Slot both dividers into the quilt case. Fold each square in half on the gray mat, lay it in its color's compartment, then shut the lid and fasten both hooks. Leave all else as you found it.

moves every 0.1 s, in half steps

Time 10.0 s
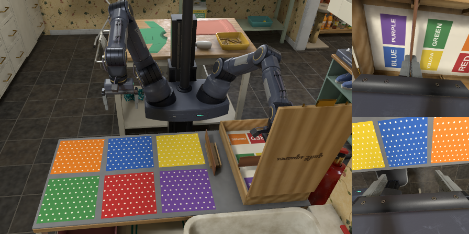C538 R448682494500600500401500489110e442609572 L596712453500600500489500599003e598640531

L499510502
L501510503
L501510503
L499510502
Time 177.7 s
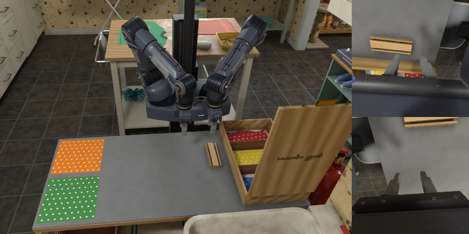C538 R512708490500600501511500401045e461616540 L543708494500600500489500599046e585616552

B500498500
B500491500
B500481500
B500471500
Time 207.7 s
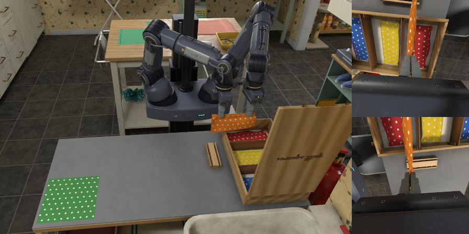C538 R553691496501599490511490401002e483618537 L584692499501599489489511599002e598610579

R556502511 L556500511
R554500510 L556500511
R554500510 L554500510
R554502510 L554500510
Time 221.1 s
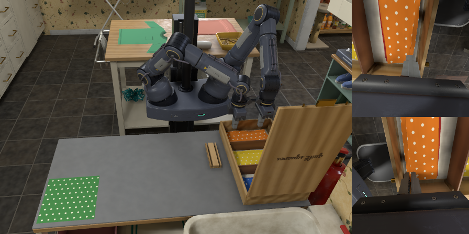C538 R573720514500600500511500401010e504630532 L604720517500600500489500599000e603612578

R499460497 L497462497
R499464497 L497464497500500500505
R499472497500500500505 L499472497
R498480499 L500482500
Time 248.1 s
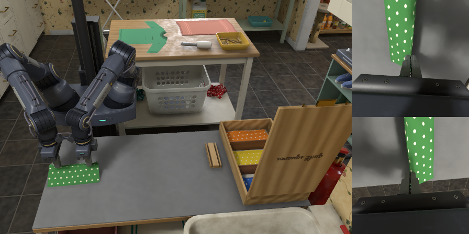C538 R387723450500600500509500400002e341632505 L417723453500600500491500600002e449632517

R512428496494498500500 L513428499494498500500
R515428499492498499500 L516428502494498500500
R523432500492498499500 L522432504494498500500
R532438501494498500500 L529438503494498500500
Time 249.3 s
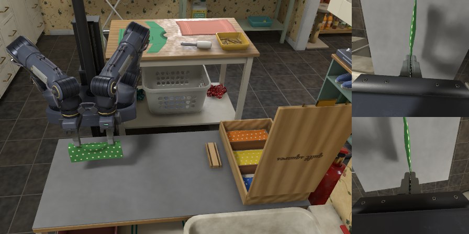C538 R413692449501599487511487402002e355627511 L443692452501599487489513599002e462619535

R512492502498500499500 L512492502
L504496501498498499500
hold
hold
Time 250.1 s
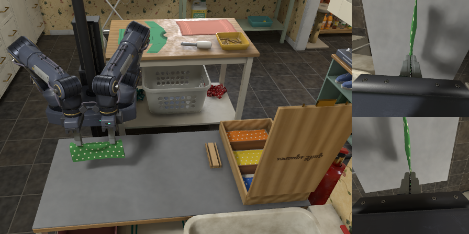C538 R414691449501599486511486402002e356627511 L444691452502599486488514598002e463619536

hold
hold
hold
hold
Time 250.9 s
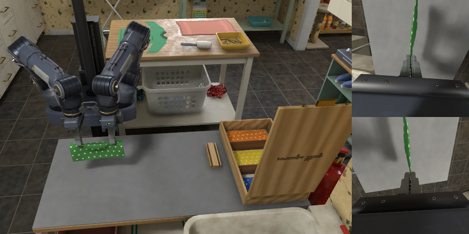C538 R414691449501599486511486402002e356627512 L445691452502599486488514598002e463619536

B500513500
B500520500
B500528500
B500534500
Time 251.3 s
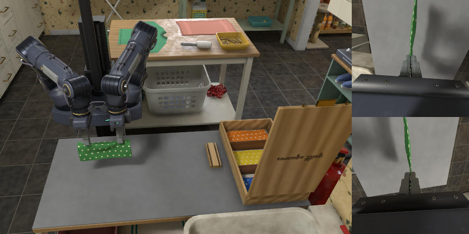C538 R423691450502599486511486402002e364627512 L454691453502599486489514598002e471619536

B500540500
B500545500
B500551499
B500557499
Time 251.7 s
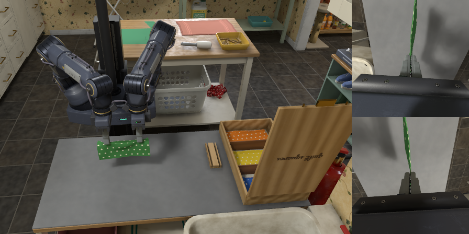C538 R441691452501599486510486401002e383627514 L472691455501599486489514598002e489619538

B500561500
B499566501
B499570500
B500572501
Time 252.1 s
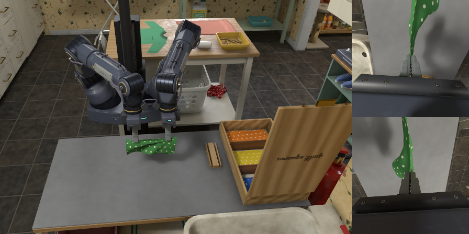C538 R470691456501599486511486402002e410628518 L501691459502599486489514598002e516619542

B500574500
B500574499
B500573499
B500575499
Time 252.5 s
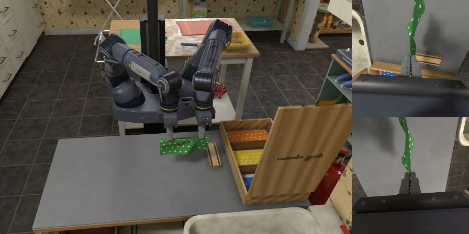C538 R498691458501599486511486402002e441627521 L529691462502599486489514598002e548619545

B500572499
B500570500
B500570500
B499566500
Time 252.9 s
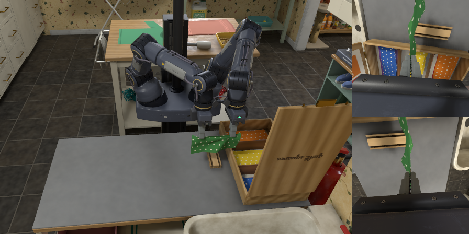C538 R532691462500599486511486402002e471627524 L563691465501599486489514598002e578619548

B499563499
B500560499
B500555500
B500550501
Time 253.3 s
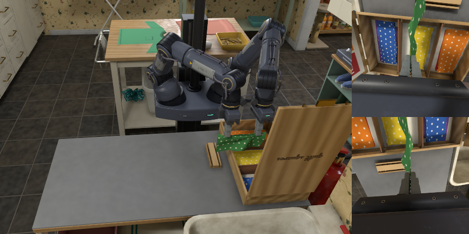C538 R557691465501599486511486402002e497627527 L587691468501599486489514598002e603619551

B500545500
B500538500
B500531499
B500526499
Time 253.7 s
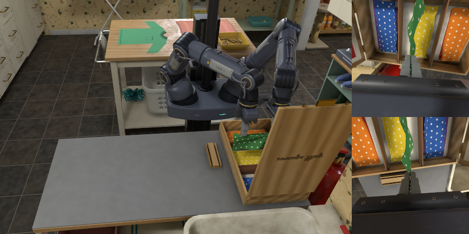C538 R572691466501599486511486402002e513627529 L603691470502599486489514598002e620619553

B500519500
B500512500
hold
hold
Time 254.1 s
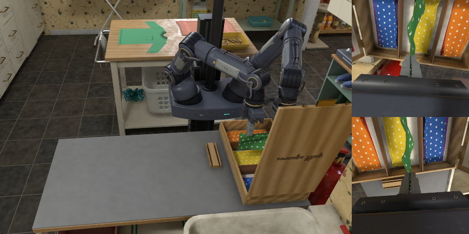C538 R576691467501599486511486402002e519627530 L607691470501599486489514598002e626619553

hold
hold
R507502498498500499500 L507502498498500499500
R509508493496498499500 L510508495496500500500
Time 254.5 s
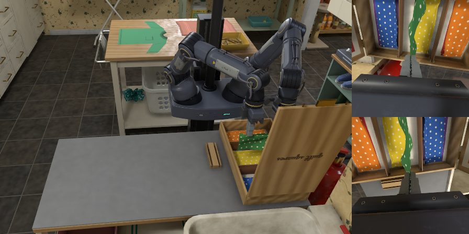C538 R577692466502599486511486402002e519628529 L608692469502599485489515598002e626619553

R510520491494498500500 L511520494494500500500
R507532492 L507532492
R505542493496500499500 L505542493
R501544492 L502546494
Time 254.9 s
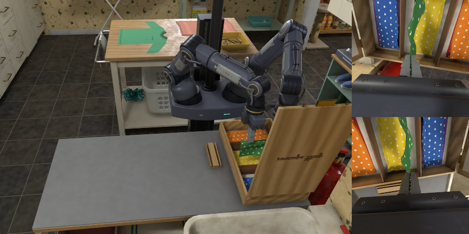C538 R578699464502598483511483402002e521629528 L609699468502599483489517598002e626620552

R499546491498500499500 L499546491496500499500
R499544487496500500500 L499542487494500500500
R500538478492500499500 L501536481492500499500
R502530473490500498500 L503530475492500499500
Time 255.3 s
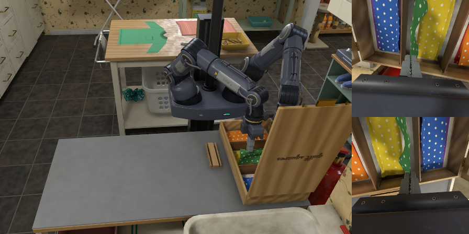C538 R579708460502598479511479403002e522632525 L610708464503598479489521597002e626623548

R502520477492500499500 L502520477492500499500
R501512485494500498500 L502512484
R500504496496500499500 L500504494
R498500499 L498500499498500499500
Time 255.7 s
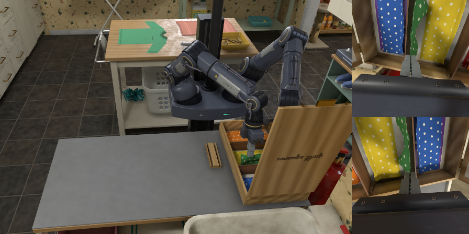C538 R579711457503597476511476404002e523634524 L610711461503597477489523597002e626625546

hold
L499498502
hold
hold
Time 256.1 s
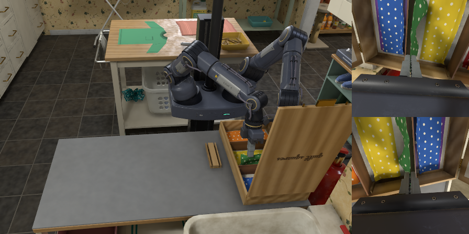C538 R579711457503597476511476404002e523634524 L610711461503597476489524596002e626624546

hold
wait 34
R499498508 L499498508
R497498514 L497500514
R496500522502500501500 L496500522502500501500
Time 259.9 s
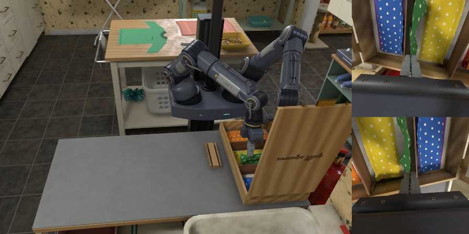C538 R579711458503597476511476404002e522633525 L610711462503597476489524596002e626624546

R496502528504500501500 L496502528
R496504533504500500500 L496504533504500500500
R495506536504500500500 L495506536504500500500
R495510536504500500500 L495508536504498500500
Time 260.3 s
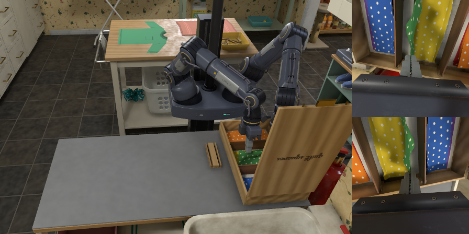C538 R578712465503598479511479403002e520631527 L609712468503598479489521597002e627622550

R495512536504500501500 L495512535504500501500
R496514533504500501500 L496516533504500501500
R497518531504500500500 L496518533504500500500
R495522530506500500500 L495520530504500500500
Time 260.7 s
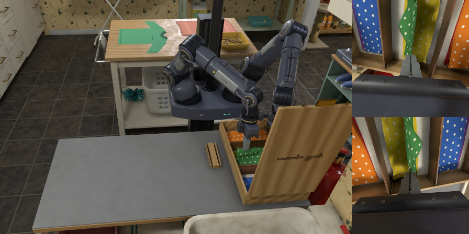C538 R578715471502598482511482402002e519629528 L608716475502598482489518598002e627620552

R494524528 L496524528506500500500
R496528526504500500500 L497526525
R498528523504500500500 L496528522504500501500
R497530518506500502500 L497530520504500501500
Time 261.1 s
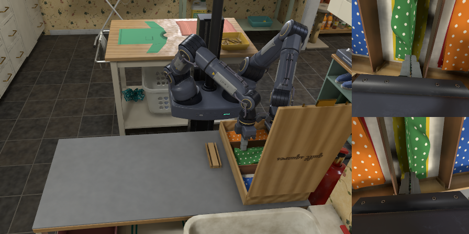C538 R577721477502599485511485402002e519629528 L608721480502599485489515598002e628621552

R497532514504500501500 L498532516506500500500
R498530512504500500500 L498530510
R497526507 L497528507504500500500
R498520506503500499500 L498520506
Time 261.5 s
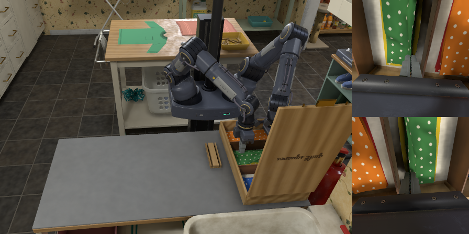C538 R577728479502599489511489401002e520631526 L607728482502599489489511599002e627623548

R499514504502500501500 L500512504
hold
R499500502 L499500502
hold
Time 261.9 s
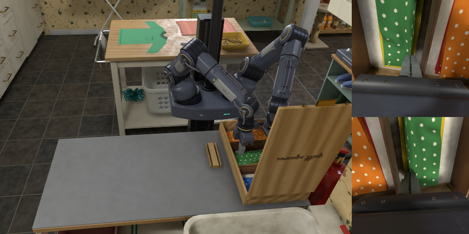C538 R577730479501599490511490401002e521632525 L608730483502599489489511599002e627623548

hold
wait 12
R500498496500500500511 L500498496500500500511
R499498491500500500518 L499498491500500500518
R499498491 L499498491
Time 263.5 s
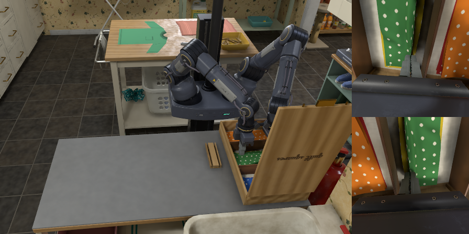C538 R577730478501599490511490401002e521633525 L608730482502599489489511599002e627624547

R500498494 L500498494
hold
hold
hold
hold
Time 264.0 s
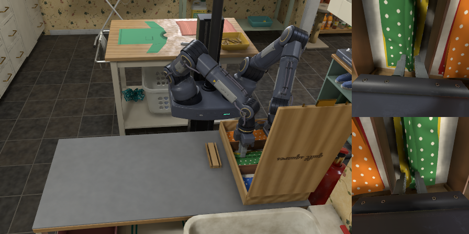C538 R577730477501599490511490401020e521633524 L608730480502599489489511599020e627624546

R499494502 L499494502
R499488502 L499486502
R499478504 L499478504
R498472506 L498472506
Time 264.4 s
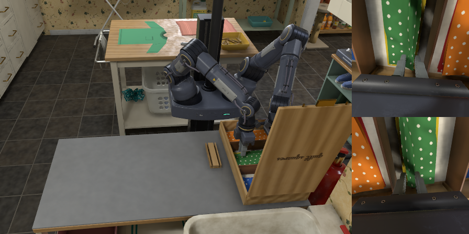C538 R577727477501599490511490401020e521632525 L608727481502599489489511599020e627623548

R498468506 L498468506
R499470504 L499470504
R499476504 L499476504
R500482504 L499484504
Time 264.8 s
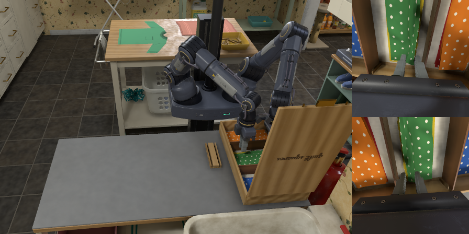C538 R577721478501599490511490401020e519630527 L608721481502599489489511599020e628621551

hold
L499496502
hold
hold
R498500493503500499480 L500500494504500501480
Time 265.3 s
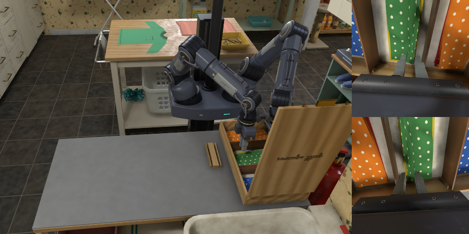C538 R577721478501599490511490401020e519630527 L608721481502599490489510599020e628621551

R501502487506500500500 L501502485506500500500
R502504479508500501500 L502504479508500501500
R502504477510500502500 L502504479508500501500
R502506479510500502500 L503506480510500502500
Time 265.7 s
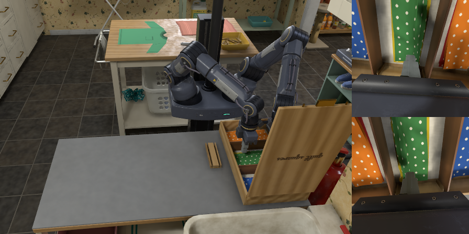C538 R577722473500600497511497401000e521634523 L608722477501600496489504599000e627625546

R503510482510500502500 L503510482510500502500
R502518488506500500500 L502518488508500501500
R500522494504500500500 L500524494504500500500
R498524499504500500500 L498526499503500499500
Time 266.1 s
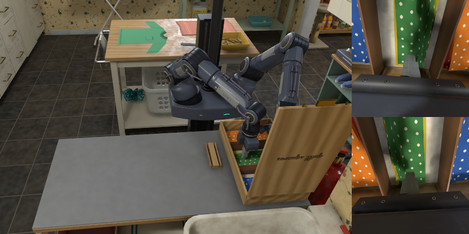C538 R578725471500600501511501401000e523640520 L609725474500600501489499599000e627629540

R497526501 L497526501503500499500
R499524502502500501500 L499522502502500501500
R499518502 L499518502502500501500
R499510502
